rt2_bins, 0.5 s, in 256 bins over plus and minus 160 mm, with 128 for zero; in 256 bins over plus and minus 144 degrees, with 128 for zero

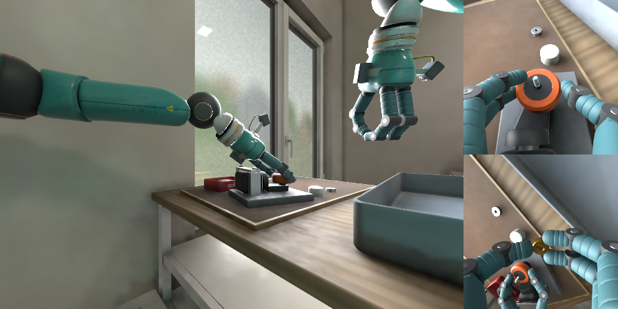R 542 -202 142, 30 1 -95, -95 -8 -30, 9, tips 0 -16 129, 12 10 131, -12 10 130. L 612 -48 67, 41 -71 -57, -90 -41 -13, 41, tips 0 30 146, 12 -23 145, -12 -33 147. Base. Head 8 0. Camera 173 13 114, 99 14 0, 14 -99 0

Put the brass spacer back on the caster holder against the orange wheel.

0 128 128 128 128 128 128 242 128 128 128 128 128 128 128 128 128 128 128 128 128 128 128 161 128 138 130 128 125 128 128 115 130 128 128 128 128 128
